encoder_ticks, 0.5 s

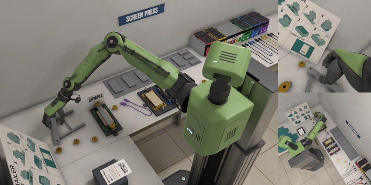R joints -44 114 84 10 121, 537 -504 84, 13 12 -99, 99 -7 12, 34, tips 15 22 124, 24 71 125, 7 71 125, -10 41 66. Torso joints 617. Base. Camera 640 428 1128, -38 -61 -70, -85 53 -1
1545,3349,3000,2158,3430,34,15,22,124,24,71,125,7,71,125,-10,41,66,617,0,0,2048

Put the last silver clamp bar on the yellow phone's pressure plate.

1548,3345,3001,2159,3426,34,14,23,124,24,71,125,7,71,125,-10,41,65,617,31,0,2048
